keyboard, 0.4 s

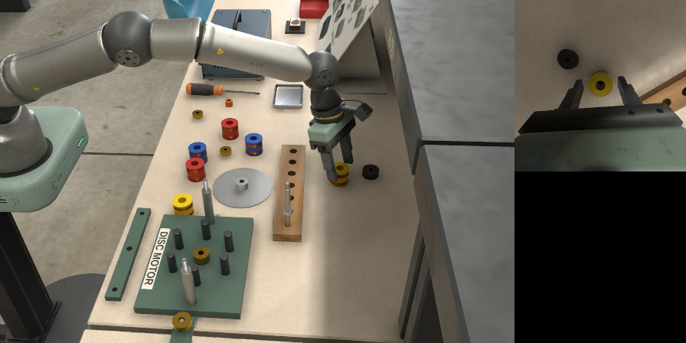R 149 741 906, 21 97 -14, -58 1 -81, 60. Camera 782, -3 64 77, 100 4 0

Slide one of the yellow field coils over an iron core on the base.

> f6
